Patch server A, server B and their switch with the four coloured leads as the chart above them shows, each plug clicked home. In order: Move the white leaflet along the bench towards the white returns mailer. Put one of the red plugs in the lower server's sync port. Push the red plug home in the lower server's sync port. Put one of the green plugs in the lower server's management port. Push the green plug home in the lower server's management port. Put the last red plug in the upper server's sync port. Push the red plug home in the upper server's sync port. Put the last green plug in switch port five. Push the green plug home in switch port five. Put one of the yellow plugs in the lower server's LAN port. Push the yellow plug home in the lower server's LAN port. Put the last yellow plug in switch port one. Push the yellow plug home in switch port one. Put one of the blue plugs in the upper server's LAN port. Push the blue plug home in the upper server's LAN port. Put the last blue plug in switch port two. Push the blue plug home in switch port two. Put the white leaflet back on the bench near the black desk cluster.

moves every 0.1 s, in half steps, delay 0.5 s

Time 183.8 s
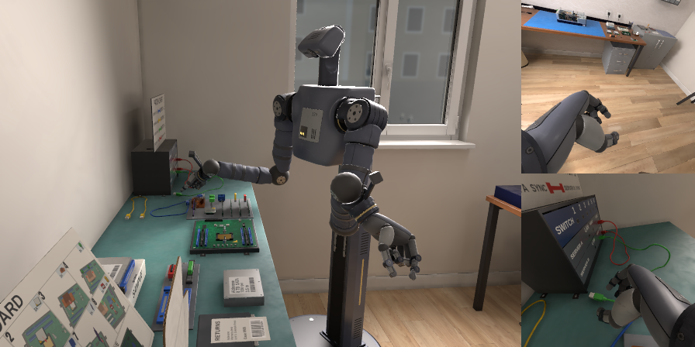C515 R414638695428569506509501600023t515520624i515573625m506544574r490540566l478539559e523619688 L580607442499569428403481483017t515476624i515431625m506457574r491460565l478461559e568615537

R478520515500502500500t501506499i501492498m500500499r500500499l501500499
R485524511500502500500t500501500i500497500m499500500r499500500l501500500
R494522505t501507499i501492498m500500499r500500498l500500499
R499518501t500498501i500504501m500500501r500500501l500500501
R500514500e498498504
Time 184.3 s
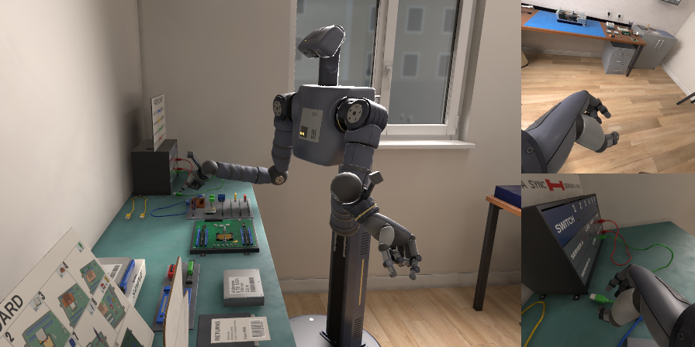C515 R411639697429570507509500600019t515523624i515570625m506544574r490540566l478539559e520619688 L580607442499569428403481483017t515476624i515431625m506457574r491460565l478461559e568615537

R500510500i499505501r500500501
hold
R500502500
hold
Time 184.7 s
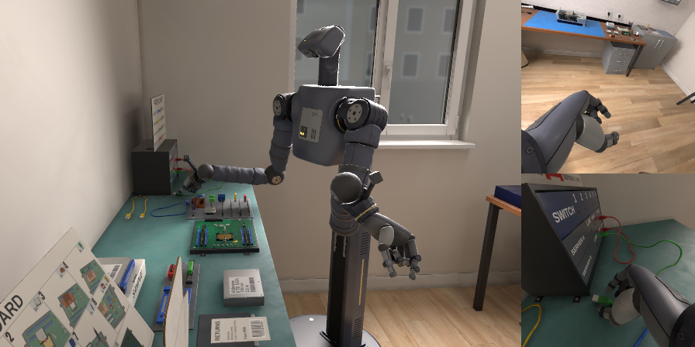C515 R408644699429570508510500599013t515526624i515565625m506543573r490540566l479539559e518619687 L580607442499569428403481483017t515476624i515431625m506457574r491460565l478461559e569615537

hold
Rt500505500i500496500
Rt500506500
Ri500495500
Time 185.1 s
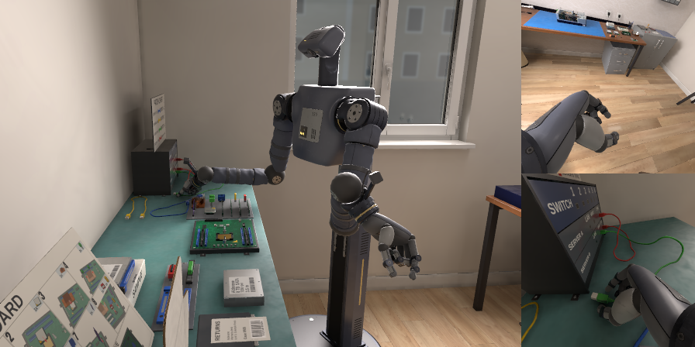C515 R408646699429570508510500599016t515525624i515568625m506544574r490540566l479539560e518618688 L580607442499569428403481483017t515476624i515431625m506457574r491460565l478461559e569615537

Rt499505500i500495500
Rt499504500i500495500
Rt500505500i501495500
Rt500505500i501495500
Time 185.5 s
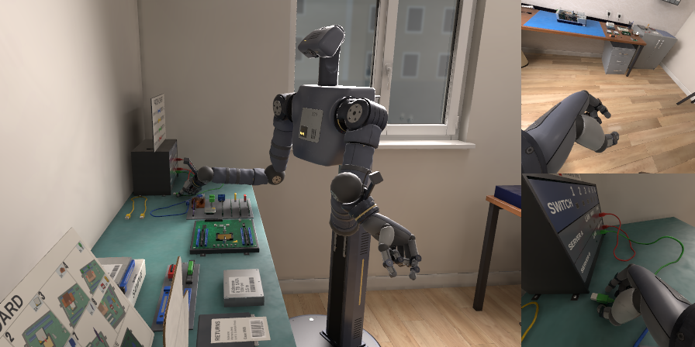C515 R408646699429570507510500599014t515526625i515567625m506544574r490540566l479539560e518618688 L580607442499569428403481483017t515476624i515431625m506457574r491460565l478461559e569615537

Rt500503500i501495500
Rt500508498i501492498m500500499
Rt501522492i503479492m500500497r500500497l500500498
Rt503534485i506468484
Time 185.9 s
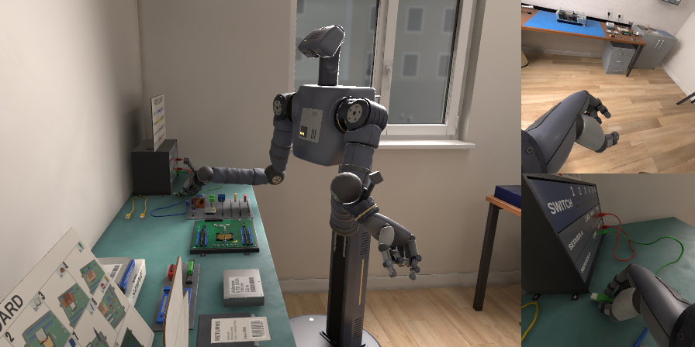C515 R408646699429570507510500599005t515532625i515561625m506544574r490540566l479539560e518618688 L580607442499569428403481483017t515476624i515431625m506457574r491460565l478461559e569615537

Rt503528488i505474488m500500497r500500497l501500497
Rt501519493i503482493m500500497r500500497l501501497
Rt501518494i503484494m500500497r500500497
Rm500500497r500500497l500500498
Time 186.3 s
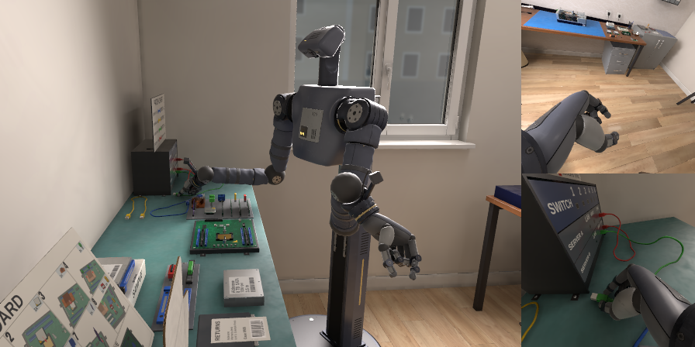C515 R408646699429570507510500599002t515534625i516558626m506544573r490540566l479539559e518618688 L580607442499569428403481483017t515476624i515431625m506457574r491460565l478461559e569615537

Rm500500497r500500497l500500498
hold
Rm500500497r500501497l500501498
hold
Rm500500497l500501498
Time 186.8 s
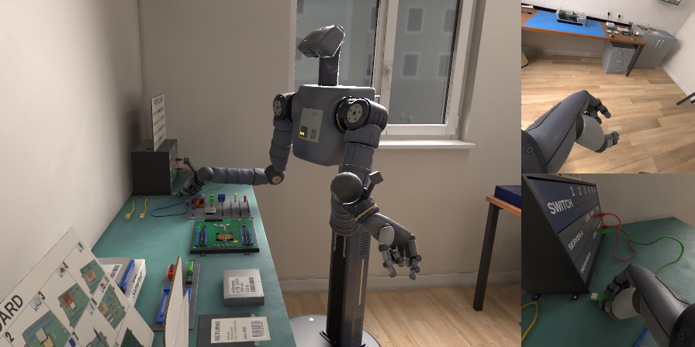C515 R408646699429570507510500599001t515535625i516558626m506544570r490540562l479540556e518618688 L580607442499569428403481483017t515476624i515431625m506457574r491460565l478461559e569615537

Rr499501499
hold
Rm500501499r499501499
hold
hold
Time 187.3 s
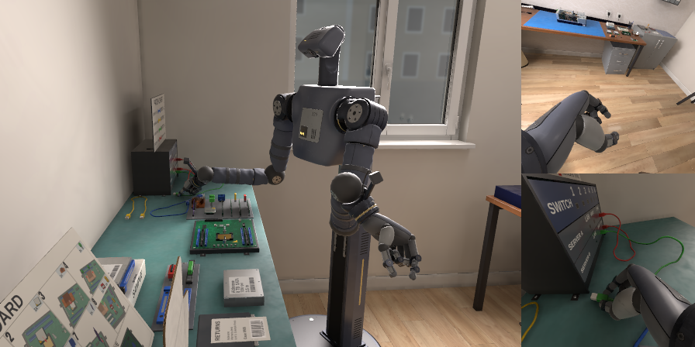C515 R408646699429570507510500599001t515535625i516558626m506544564r490541557l478541552e518618688 L580607442499569428403481483017t515476624i515431625m506457574r491460565l478461559e569615537

R500486500
R500468500
R503448503
R509434510
R520424525500498500500e508490533
R531422540501496499500e516486547
R535424552501494499500e522484550
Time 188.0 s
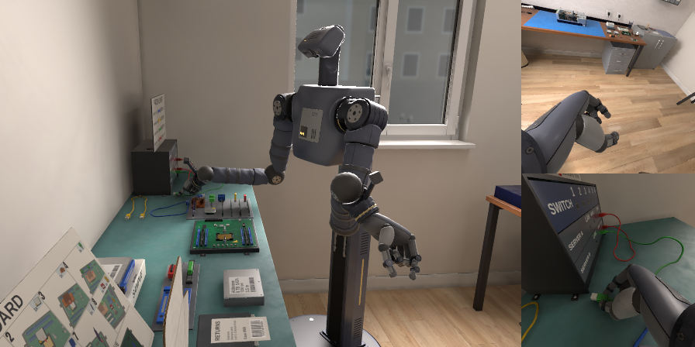C515 R408644699429570508510500599002t515535625i517558626m506545563r490542556l478541551e518618688 L580607442499569428403481483017t515476624i515431625m506457574r491460565l478461559e569615537

R533430562501494499500t503520493i503482493r500501499e523482549
R524436570501494499500t503518494i502483494e518478549
R515442579e511474550
R505450585500496497500i501483493e505472550
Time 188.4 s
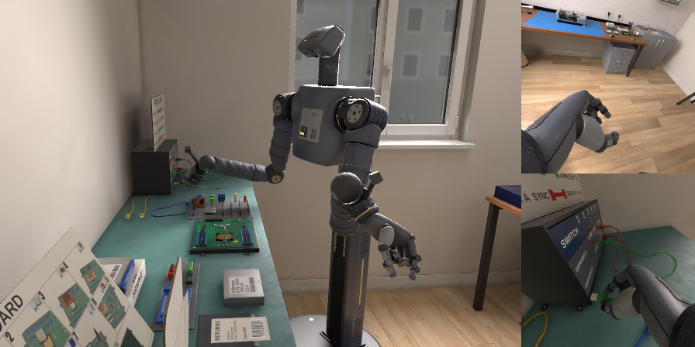C515 R410632701429570507510500600002t515535625i517558626m506545563r490542556l478541551e518617691 L580607442499569428403481483017t515476624i515431625m506457574r491460565l478461559e569615537

R498456589500494497500e502470547
R492460592501494499500e500470544
R490462593501496499500e495470542
R489464592501496499500e491470541
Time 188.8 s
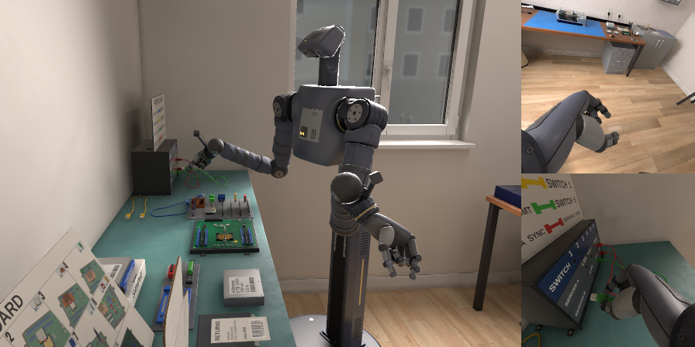C515 R418614717429571504505499600002t515535625i517558626m506545563r490543556l478541551e524612705 L580607442499569428403481483017t515476624i515431625m506457574r491460565l478461559e569615537

R489464592501496499500e491468538
R486466591501496499500e487466536
R482470593501496499500t502521492i504480492e482464533
R472482591501496499500t502524490i504477490e473464530
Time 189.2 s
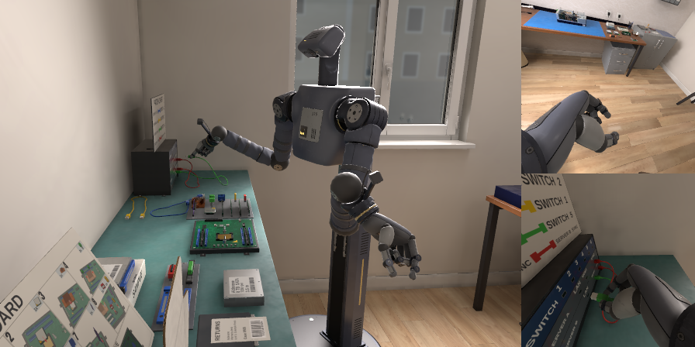C515 R417606734430572502501499600002t515535625i516558626m507545563r490543556l478541551e524607713 L580607442499569428403481483017t515476624i515431625m506457574r491460565l478461559e569615537

R461496582501496499500t503527489i504474488e468466524
R455520552501496499500t504530487i502470485e465478513
R455536522t507532485i504467482e467492500
R460540504t507534484i506466482e475500493
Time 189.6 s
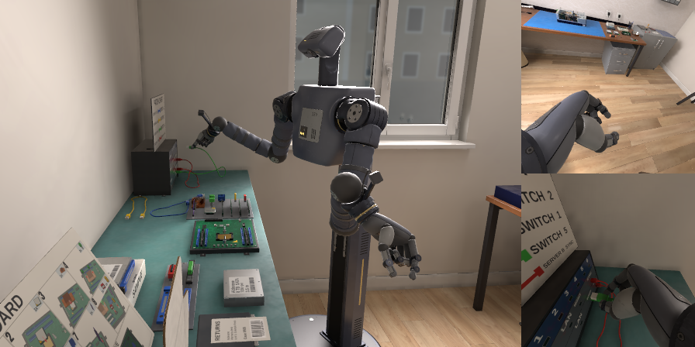C515 R415598754431573500497498600002t515535625i516558626m507545563r490543556l478541551e522599721 L580607442499569428403481483017t515476624i515431625m506457574r491460565l478461559e569615537

R470532497
R480522496t507531486i506470485l500501499
R487514498t506524491i504477490m500500499r500501499
R494508500t505517494i503484494
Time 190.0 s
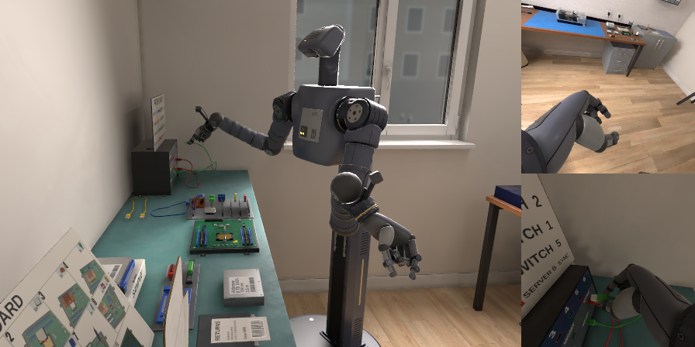C515 R407598771432573497494498600001t513536624i517558626m507545563r490543556l478541551e515592727 L580607442499569428403481483017t515476624i515431625m506457574r491460565l478461559e569615537

R497504500
Rt502518494
Rt502517494i502483493
hold
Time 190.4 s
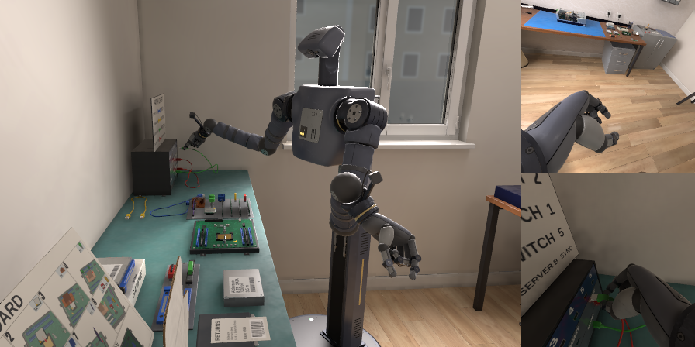C515 R400605771432573498494497600001t514536625i516558626m507545563r490543556l478542551e509592725 L580607442499569428403481483017t515476624i515431625m506457574r491460565l478461559e568615537

hold
hold
hold
hold
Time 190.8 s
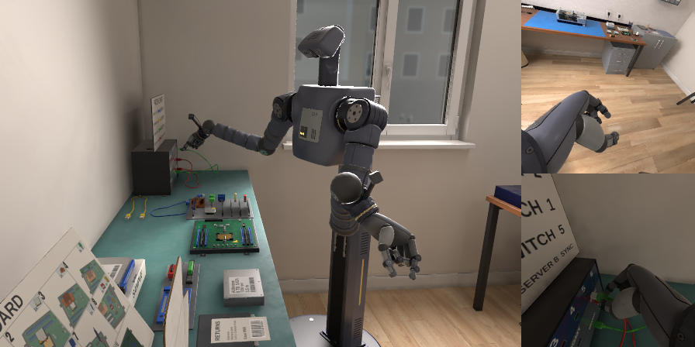C515 R399606771432573498494497600002t516535625i517558626m507545562r490543555l478542550e509592725 L580607442499569428403481483017t515476624i515431625m506457574r491460565l478461559e568615537

hold
hold
hold
hold
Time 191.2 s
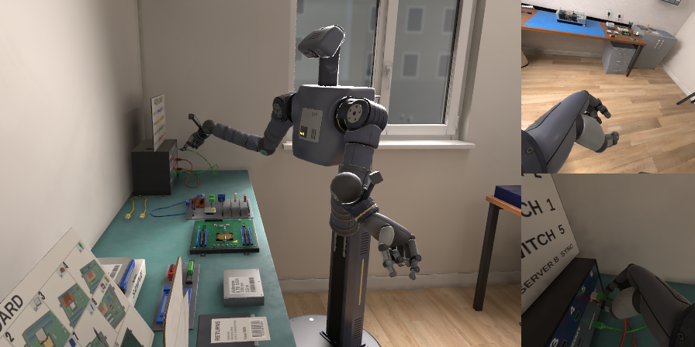C515 R399606771432573498494497600002t516535625i517558626m507545562r490543555l478542550e509592725 L580607442499569428403481483017t515476624i515431625m506457574r491460565l478461559e568615537

hold
R499498499499500496500
R496498498499500490500
R496498498501500486500
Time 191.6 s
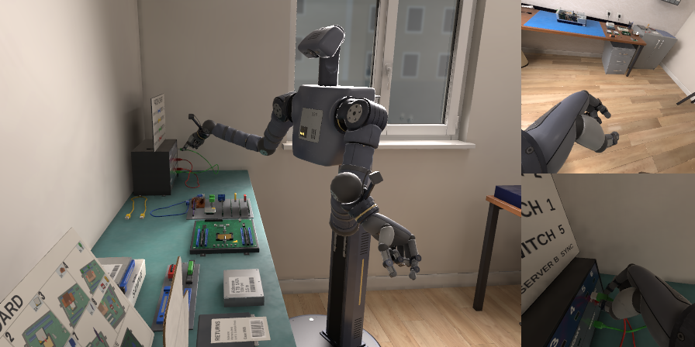C515 R399606771432573498494497600002t516535625i517558626m507545562r490543555l478542550e509592725 L580607442499569428403481483017t515476624i515431625m506457574r491460565l478461559e568615537

R496498498501500486500
R497498500499500490500
R499496499500500494500
hold
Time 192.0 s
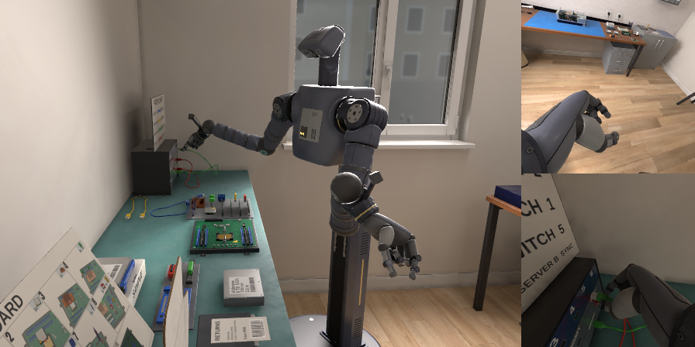C515 R399606771434575497494498600002t516535625i517558626m507545562r490543555l478542550e508591726 L580607442499569428403481483017t515476624i515431625m506457574r491460565l478461559e568615537

hold
R500500500
hold
hold
